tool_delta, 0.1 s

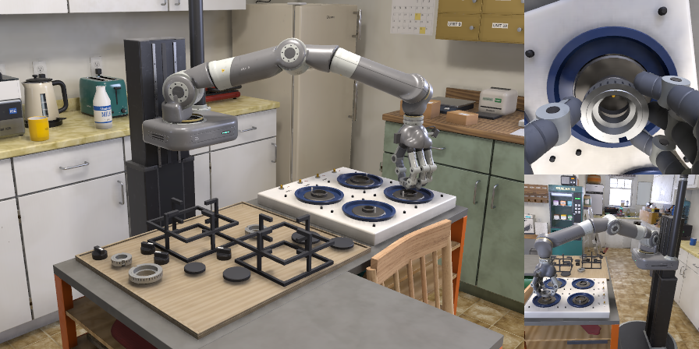R 464 547 1720, 1 100 -1, 40 -1 -91, 58, tips 0 -39 175, 30 29 177, 0 42 179, -30 30 177. Base. Camera 645, 0 30 96, 100 0 0

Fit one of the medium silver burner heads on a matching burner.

R499500513500500500485t500519495i500495499m500482497r500493498
